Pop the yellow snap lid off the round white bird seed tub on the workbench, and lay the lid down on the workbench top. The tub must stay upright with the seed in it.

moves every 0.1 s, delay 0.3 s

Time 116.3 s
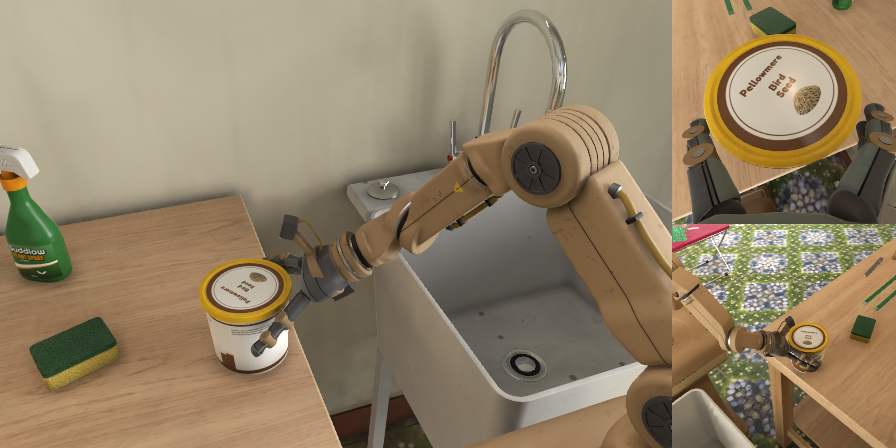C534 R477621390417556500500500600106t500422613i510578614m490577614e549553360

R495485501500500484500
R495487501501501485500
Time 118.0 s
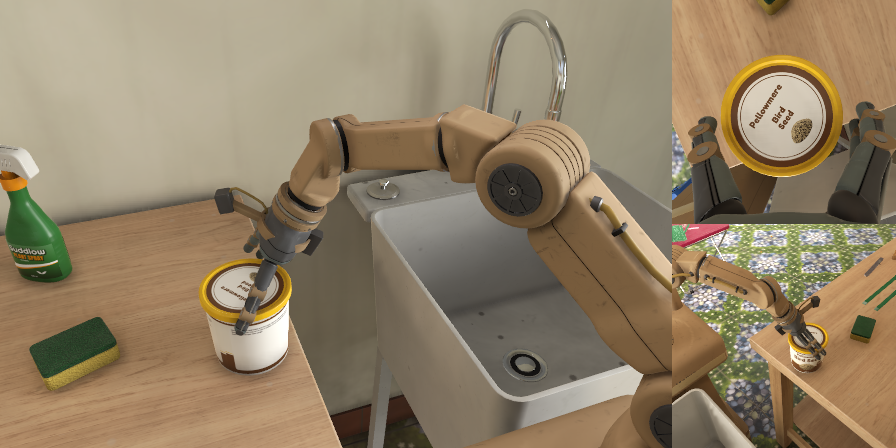C534 R473613390450587502500498600106t500428617i510572618m490570619e543555356

Rt500499499i500494503m500494501
Ri500495503m500501500
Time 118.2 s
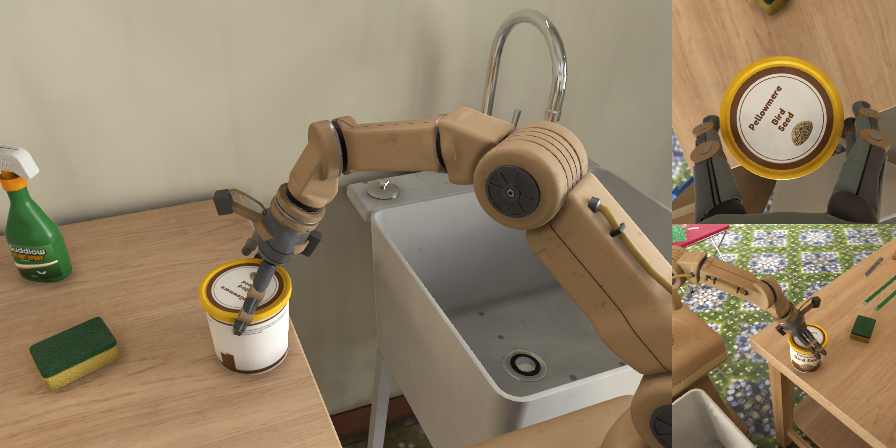C534 R473614390450587502500498600106t500431619i510569620m490566621e542555356

Ri500496501
Ri500495501
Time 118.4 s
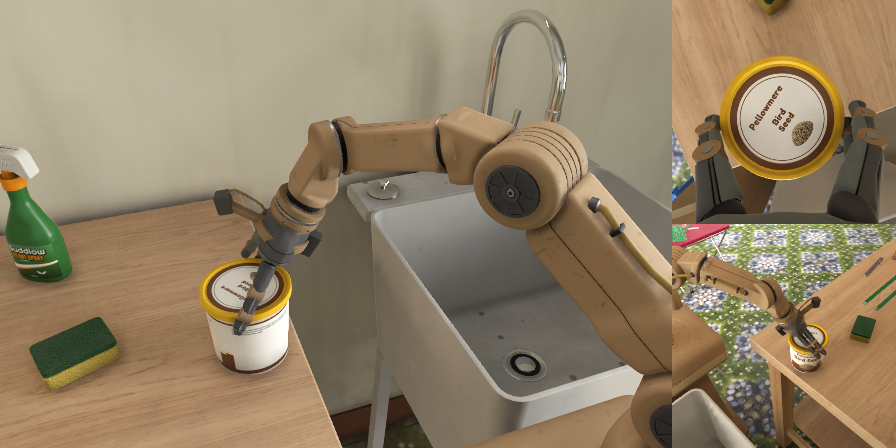C534 R473614390450587502500498600106t500431619i510566621m490564622e542555356

Ri500495500
Rt500505503i500498501m500497501
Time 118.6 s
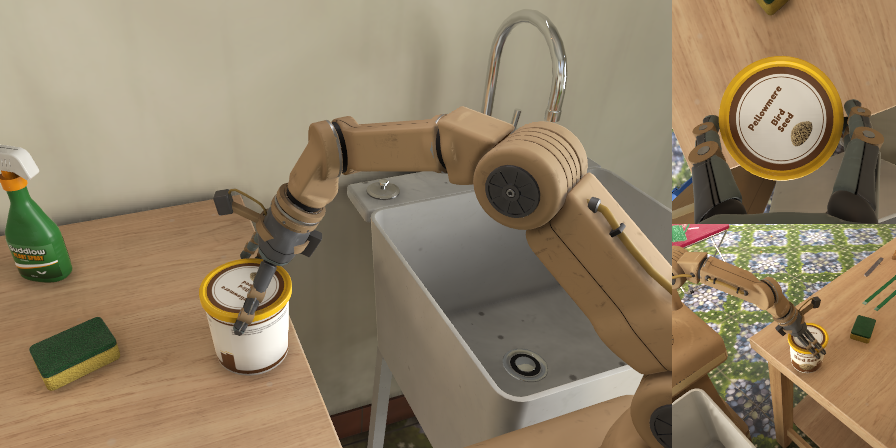C534 R473614390450587502500498600106t500430618i510564623m490564622e542555356

R501499500t500509505i500496502m500494502
Rt500513506i500493503m500491503
Rt500511505i500490504
Rt500512505i500488503m500492503
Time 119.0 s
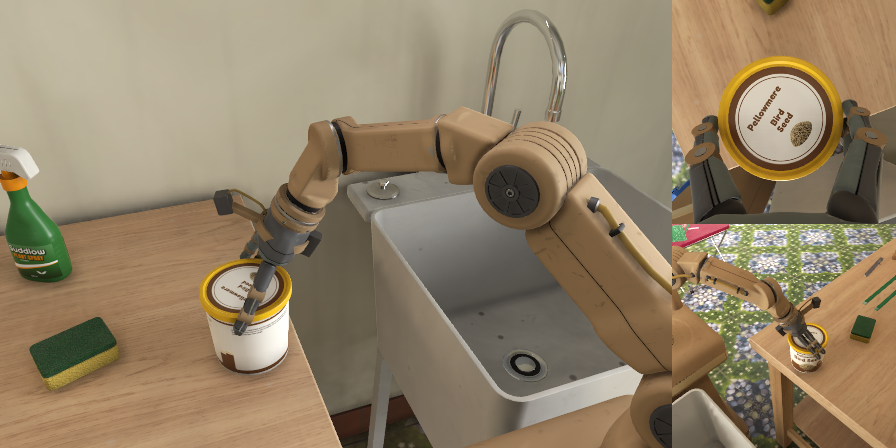C534 R473614390450587502500498600106t500430618i510561623m490565622e542555356

R501497501t500511505
R501492500i500488503
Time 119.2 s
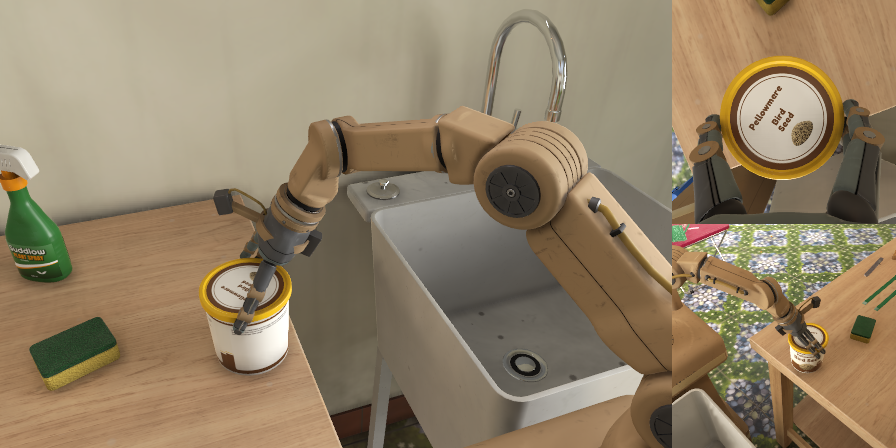C534 R473613390450587502500498600106t500433620i510562623m490563623e542555356

R499483498
R497474495
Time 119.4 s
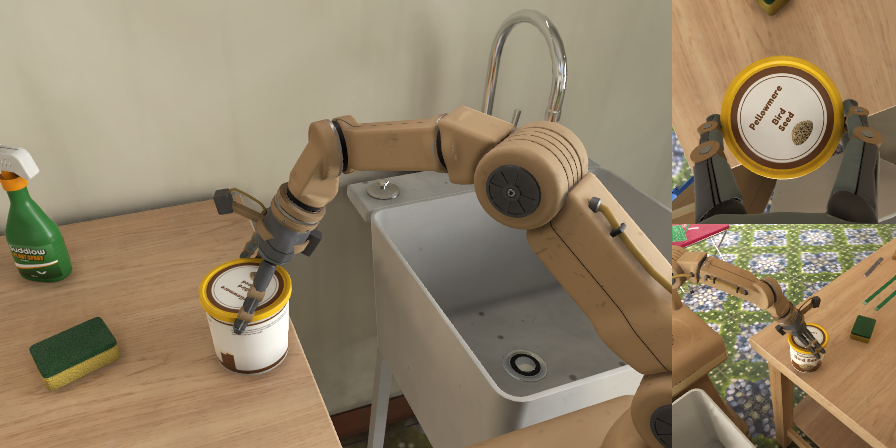C534 R473613390450587502500498600106t500433620i510561623m490562623e542555356

R493473487500500499500
R487478474500500497500
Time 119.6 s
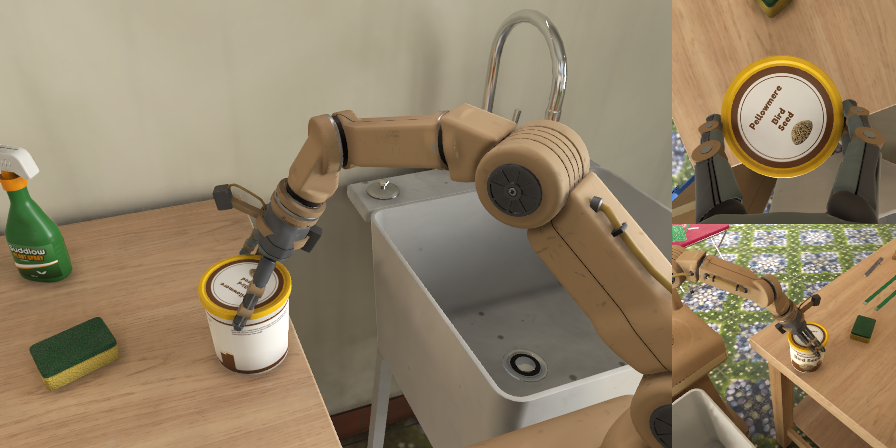C534 R473612390450587502500498600106t500432620i510561623m490562623e543555356

R482488465500500496500
R481500462500500496500
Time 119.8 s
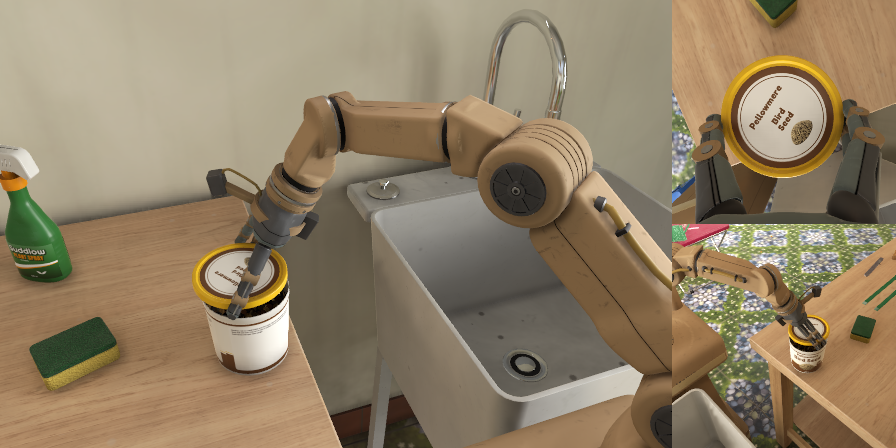C534 R472605388450587502500498600106t500432620i510561623m490562623e543554355

R481509462499500497500
R481515463499500497500
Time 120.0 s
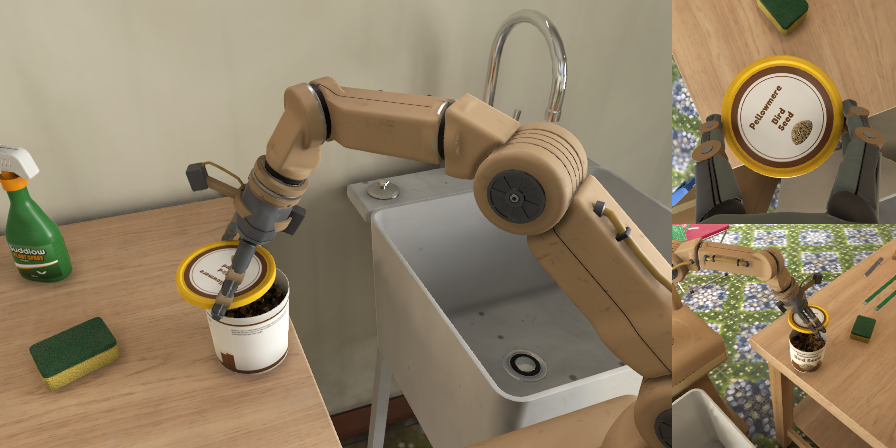C534 R468601381453588503500497600106t500432620i510561623m490562623e541554352

R483522466500500496500
R485529470500500496500t500510504i500488503
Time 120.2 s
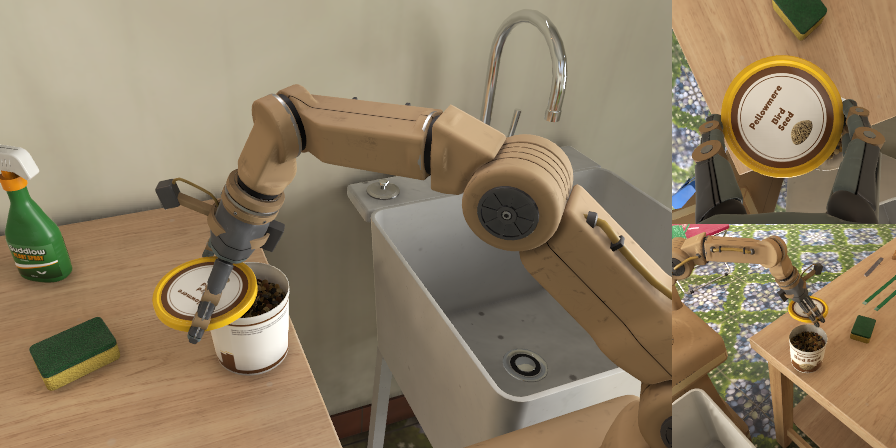C534 R464602373456590503501497600106t500432620i510561623m490562623e538555349

R489535478
R493539486499499499500
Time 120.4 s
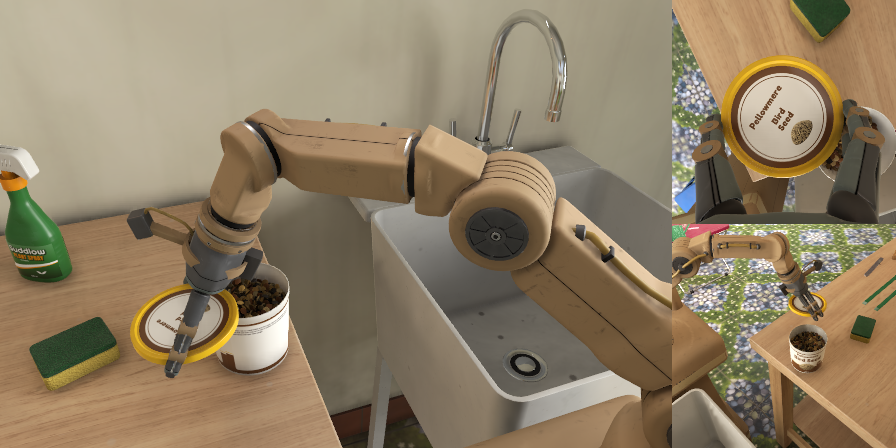C534 R459606364458591503501497600106t500432620i510561623m490562623e534557345

R497540492
R500537497
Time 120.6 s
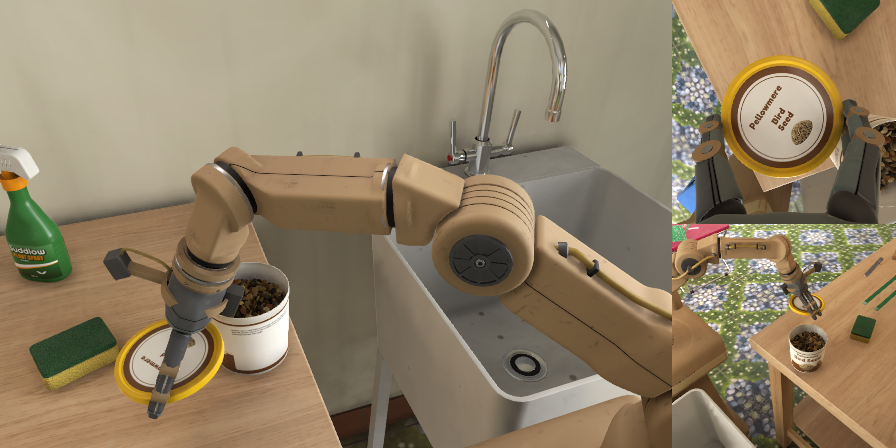C534 R456613358461592503501497600106t500432620i510561623m490562623e531560342

R501531500
R501523501500500500500
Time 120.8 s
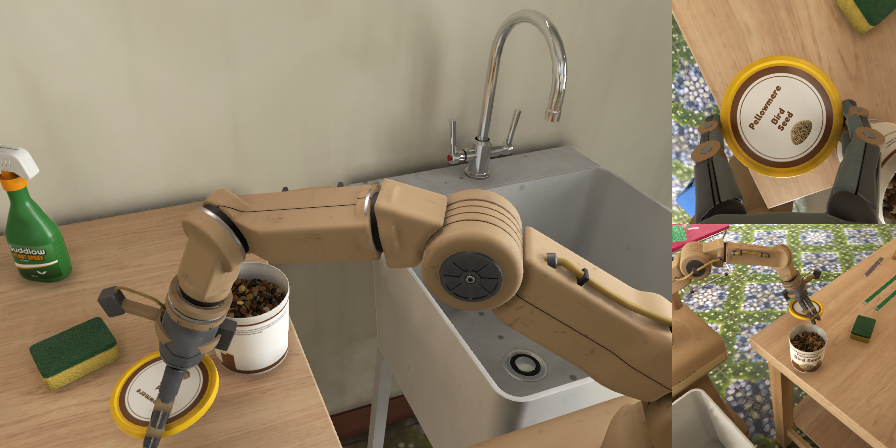C534 R455622355462592502500497600106t500432620i510560623m490561623e529563341

R502516501
R502509501
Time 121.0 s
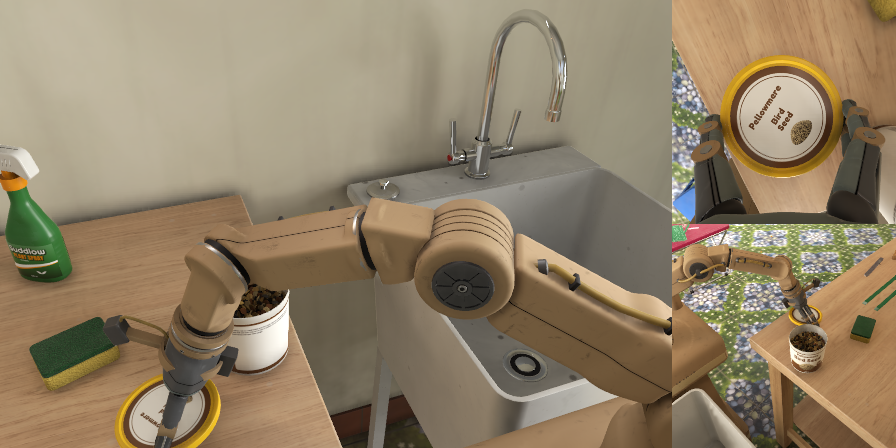C534 R454630355462592502500498600106t500432620i510560623m490561623e527565341

R501505501
R501503501
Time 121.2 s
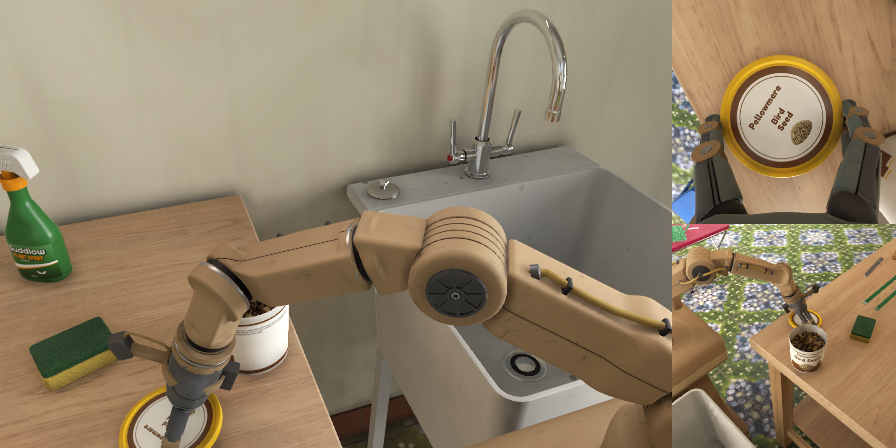C534 R454635355462592502500498600106t500432620i510560623m490561623e526567341

hold
hold
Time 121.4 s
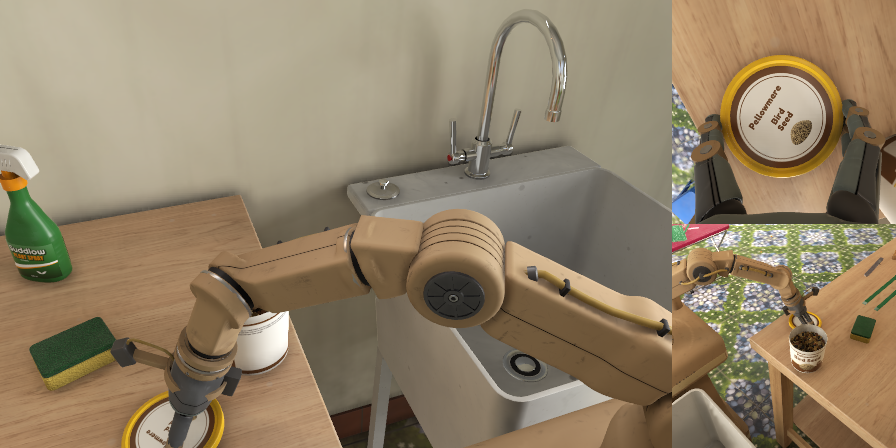C534 R455636355462593502500498600106t500432620i510560623m490561623e526568341

Rt500510504i500487503
hold
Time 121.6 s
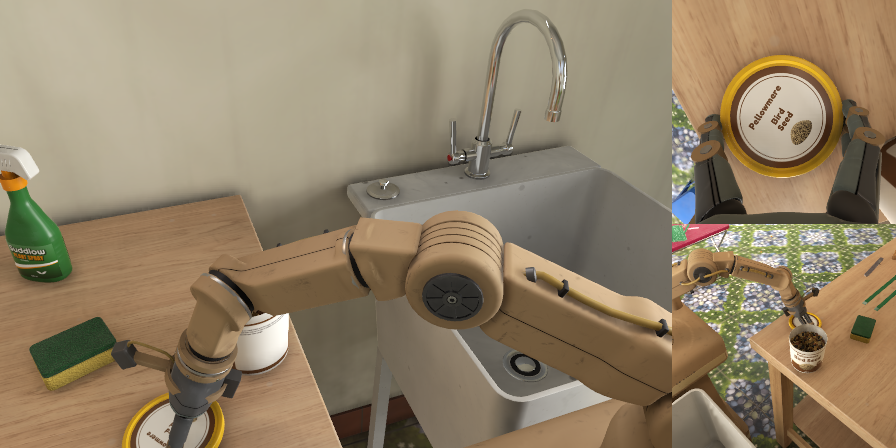C534 R455637355462592502500498600106t500432620i510560623m490561623e526568341

R501500500
Rt500505502i500494502m500497501
R502500501t500501500i500501500m500501500
R503499501t500499500
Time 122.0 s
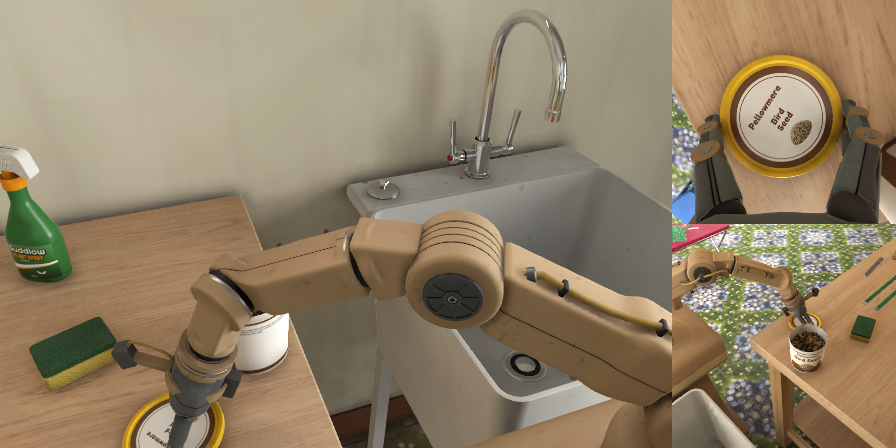C534 R455637355462592502500497600106t500432620i510560623m490561623e526568341

Rt500499499i500502500m500502499
R502499500t500499499i500502500m500502499
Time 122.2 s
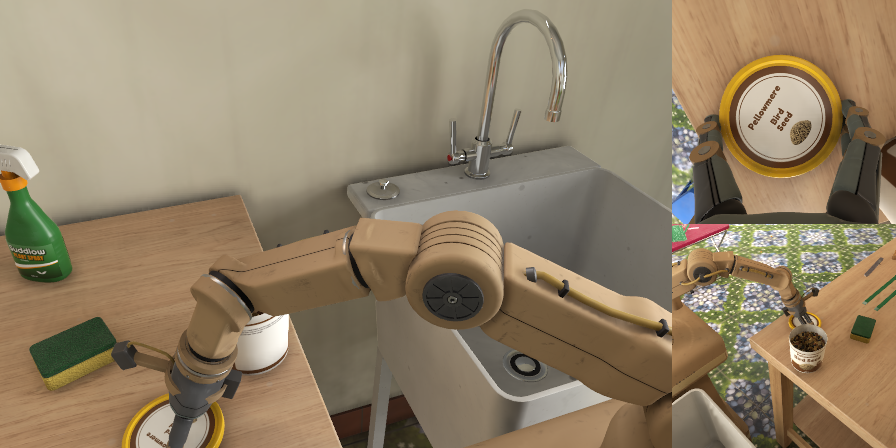C534 R455637355462592502500497600106t500431619i510560623m490561623e526568341

R502498500t500498499i500503500m500503499
R502493501t500494496i500509495m500508495
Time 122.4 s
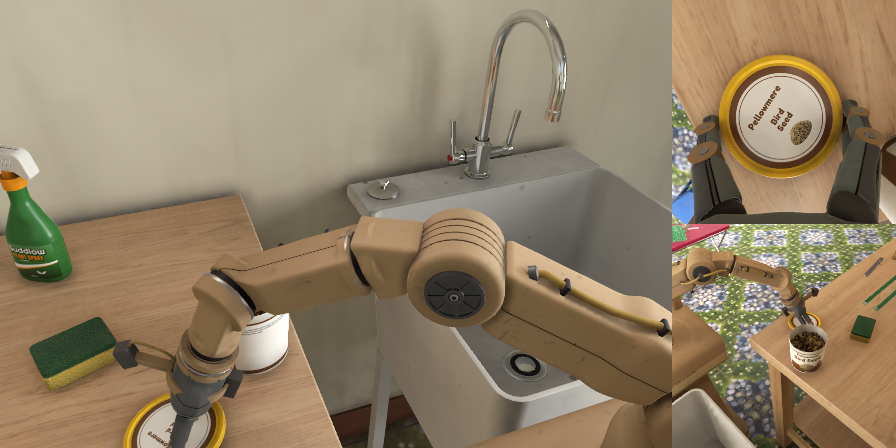C534 R455637355462592502500497600106t500429619i510562623m490563623e526568341

R502484501i500510493m500509494
R503474501t500497498i500508494
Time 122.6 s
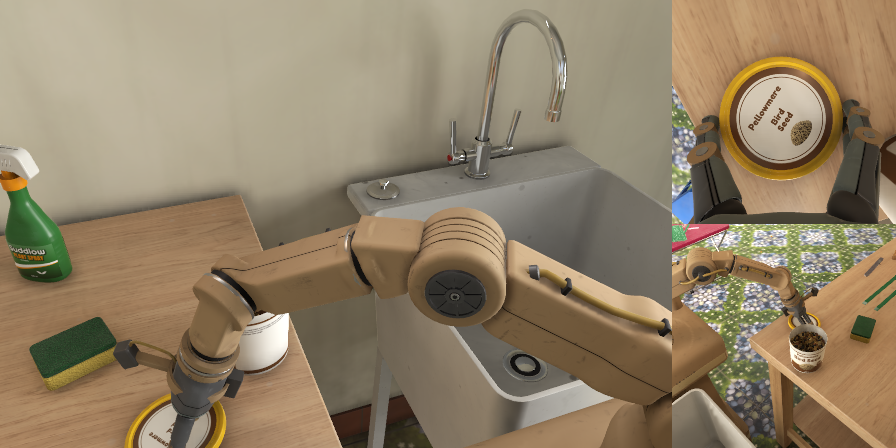C534 R455637355462592502500497600106t500429618i510563623m490564622e526567341

R504465500
R506460500t500501501
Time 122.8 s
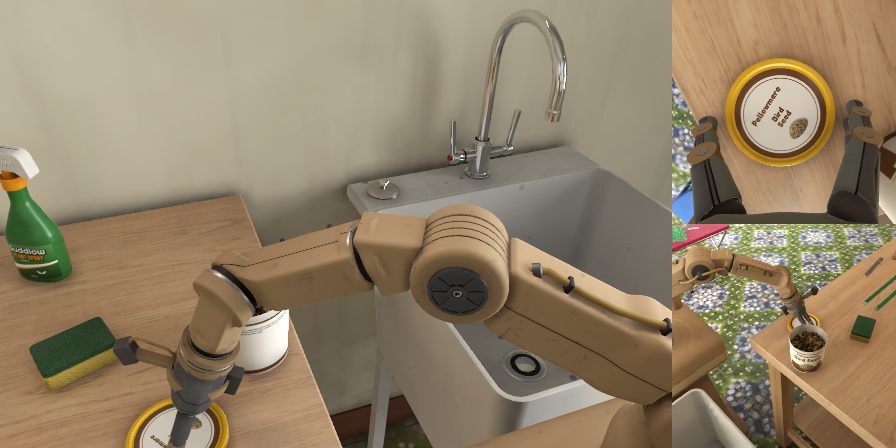C534 R455635355462592502500498600106t500426616i510567621m490568621e527567341

R507460500
R507465501t500501500i500501500
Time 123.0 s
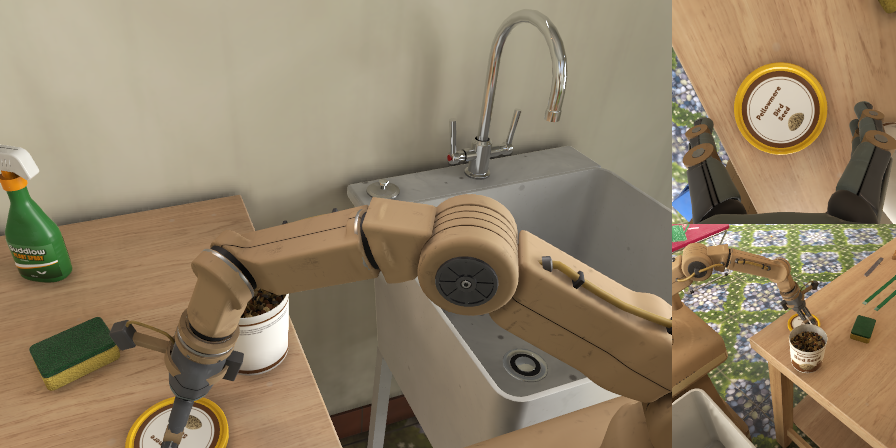C534 R456628355462592502500498600106t500424615i510572617m490572617e528564341

R507471501
R506481501
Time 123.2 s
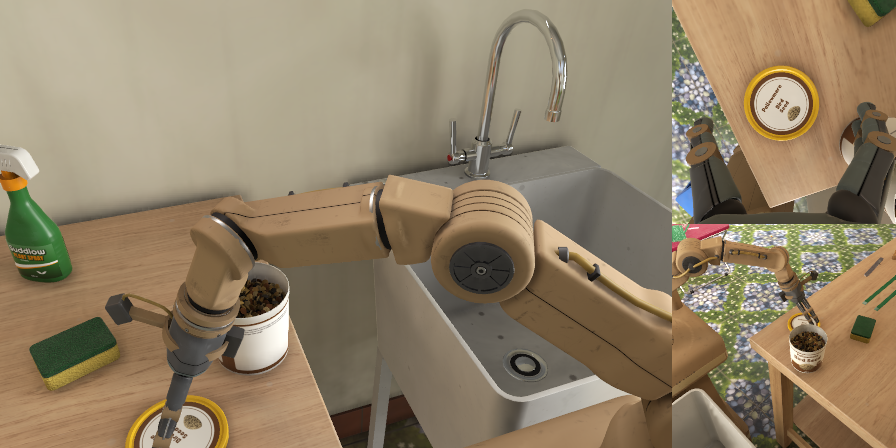C534 R457619355462592502500497600106t500424615i510573616m490573616e530560340

R503492501
hold
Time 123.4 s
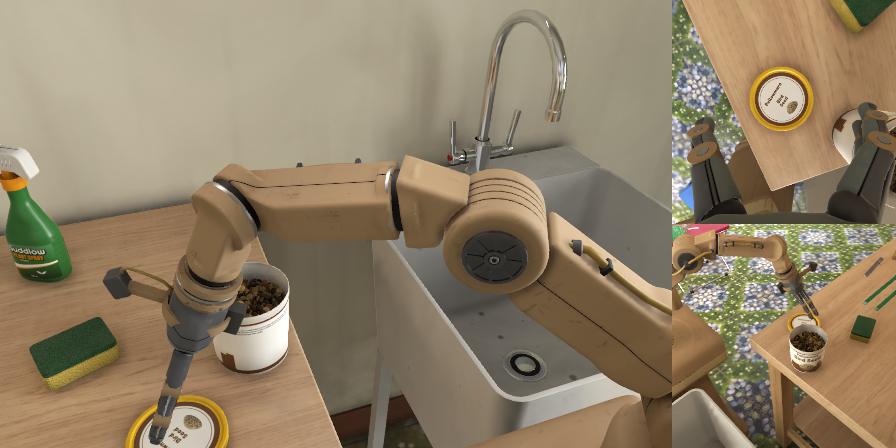C534 R458611355462592502500497600106t500425616i510574616m490574616e532558340

hold
hold
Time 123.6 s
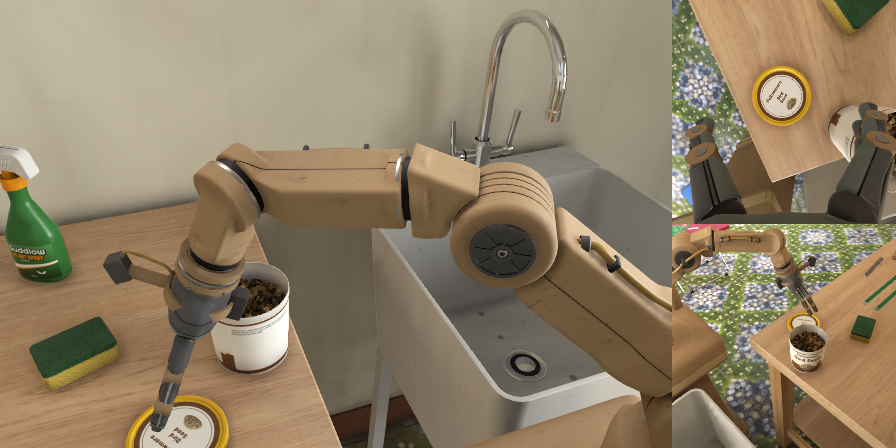C534 R459608355462592502500497600106t500425615i510574616m490574616e533556340

hold
hold
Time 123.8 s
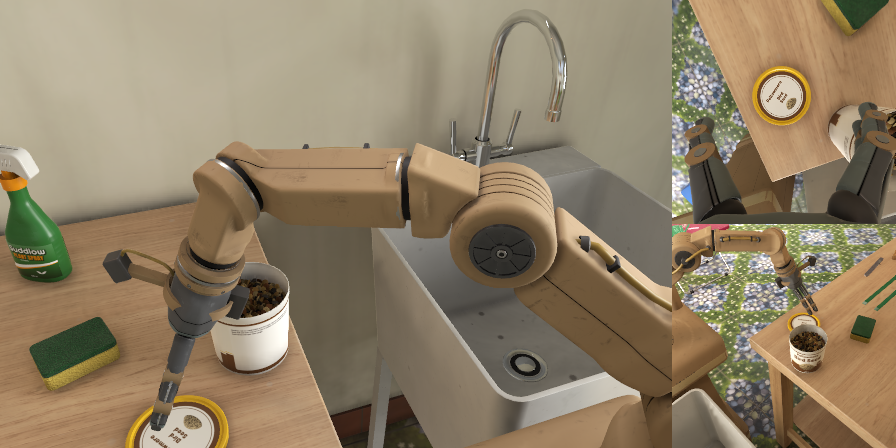C534 R459608355462592502500497600106t500425615i510574616m490574616e533556340

hold
hold
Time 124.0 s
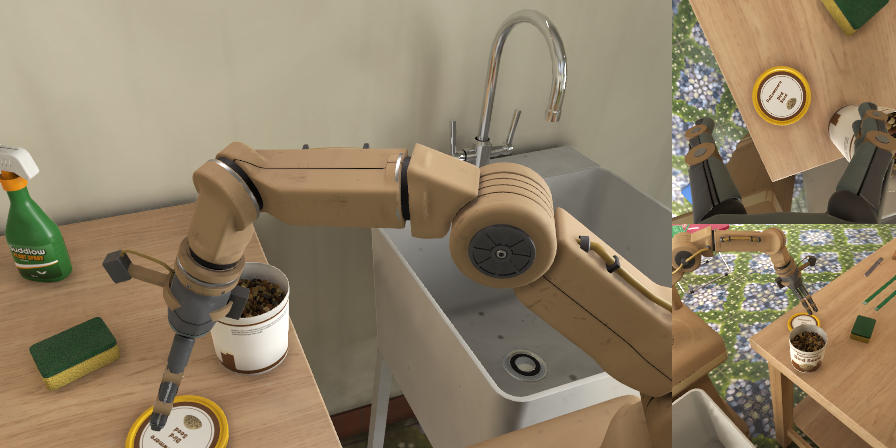C534 R459608355462592502500497600106t500425615i510574616m490574616e533556340

hold
hold
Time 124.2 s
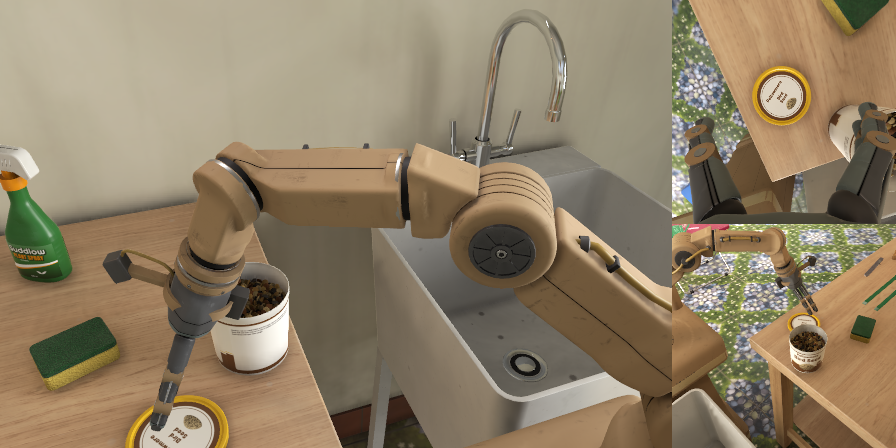C534 R459608355462592502500497600106t500425615i510574616m490574616e533556340

hold
hold
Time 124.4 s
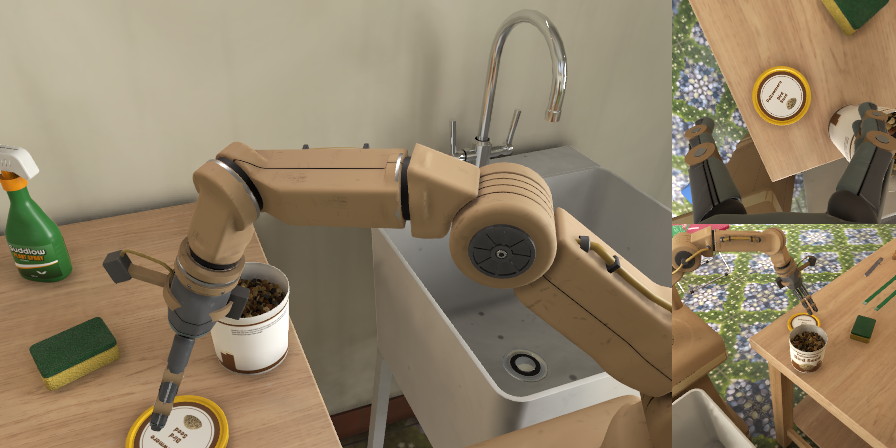C534 R459608355462592502500498600106t500425615i510574616m490574616e533556340

done
